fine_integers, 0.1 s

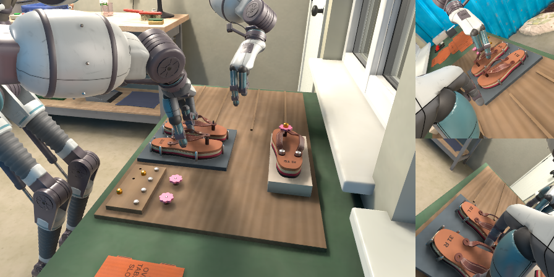R 651 -187 80, 19 -2 -98, -3 100 -2, 37, tips 22 18 153, 21 97 154, 9 55 79. L 752 67 101, 1 -1 -100, 13 99 -1, 47, tips 21 -12 154, 21 -104 155, 9 -54 93. Base. Camera 880 -910 464, -21 86 -47, 97 23 0
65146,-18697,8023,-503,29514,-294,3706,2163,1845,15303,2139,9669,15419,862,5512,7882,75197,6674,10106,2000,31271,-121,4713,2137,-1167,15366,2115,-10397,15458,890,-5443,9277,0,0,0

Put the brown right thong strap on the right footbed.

65148,-18702,8080,-503,29552,-306,2186,2219,2696,15216,2237,8811,15335,862,5514,7872,75189,6670,10118,2000,31270,-122,4756,2137,-1135,15363,2191,-10410,15462,891,-5444,9289,-8,2,-1
